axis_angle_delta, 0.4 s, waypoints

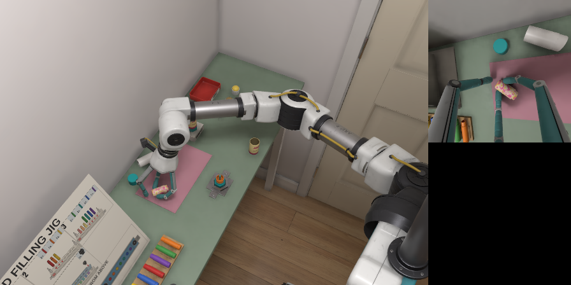R 694 62 20, 15 26 -95, -45 -84 -30, 28, tips 0 -26 200, 16 7 197, -17 7 197. Base. Camera 164 471 1161, 35 -48 -81, -81 -59 0

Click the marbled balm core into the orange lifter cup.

position: 0.0 0.0 0.0; gripper: 4.2; thumb: 0.0 0.0 0.0; index: 0.8 0.6 0.1; middle: -0.8 0.6 0.1
base: 0.0 0.0 0.0
